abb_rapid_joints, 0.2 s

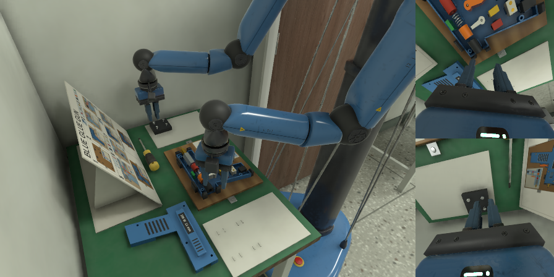R joints 15 20 76 0 -96 69, 545 -338 862, 0 0 -100, 99 11 0, 18. L joints -21 8 94 0 -102 75, 456 69 868, -1 -1 -100, -81 59 0, 42. Torso joints 752. Base. Camera 660 542 1432, -28 -73 -62, -93 37 -1
T_ROB_R: MoveAbsJ [14.8,20.3,75.8,0.1,-96.1,69.1], vmax, fine, tool0;
T_ROB_R: g_MoveTo 17.9;
T_ROB_L: MoveAbsJ [-21.0,7.9,94.1,0.5,-102.3,75.0], vmax, fine, tool0;
T_ROB_L: g_MoveTo 41.9;
Set_torso [751.9];
Set_base [0.0,0.0,0.0];

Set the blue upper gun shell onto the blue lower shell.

T_ROB_R: MoveAbsJ [14.8,20.4,75.6,0.1,-96.0,69.1], vmax, fine, tool0;
T_ROB_L: MoveAbsJ [-16.0,14.0,86.0,0.0,-100.2,88.3], vmax, fine, tool0;
Set_base [-0.1,0.0,0.0];
